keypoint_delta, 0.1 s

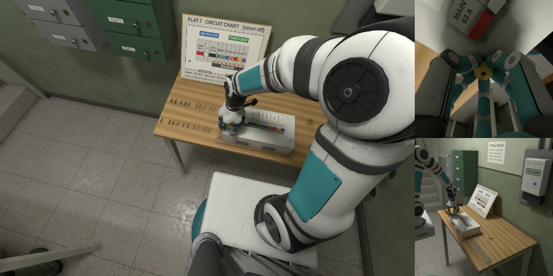R 95 668 390, 0 100 0, -50 0 -87, 19, tips 0 -18 146, 17 -5 146, 10 13 146, -10 14 146, -18 -4 147. Base. Camera 760, 0 90 44, 100 0 0

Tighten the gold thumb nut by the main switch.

R500500500500499479501499521t500520487i472509479m483478480r516477480l530507477 B500500500
